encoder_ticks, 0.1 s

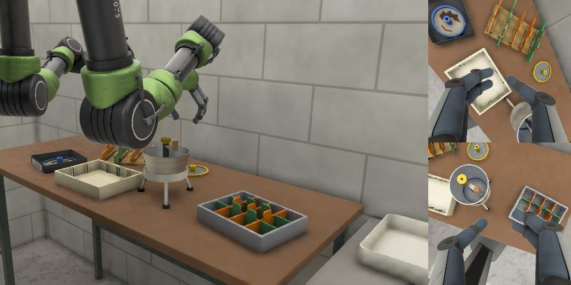R joints -29 5 115 44 -101 88, 447 78 299, 31 25 -92, 63 -78 0, 42, tips 0 -30 146, 12 30 146, -12 28 146. L joints 54 -9 120 44 -78 102, 390 505 253, 29 25 -92, 92 -36 19, 22, tips 0 20 145, 12 -19 147, -12 -19 147. Torso joints 834. Base. Camera -125 -812 497, 58 77 -25, 80 -59 3
1720,2109,3351,2551,902,3044,42,0,-30,146,12,30,146,-12,28,146,2668,1941,3418,2546,1157,3214,22,0,20,145,12,-19,147,-12,-19,147,834,0,0,2048

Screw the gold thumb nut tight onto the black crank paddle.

done
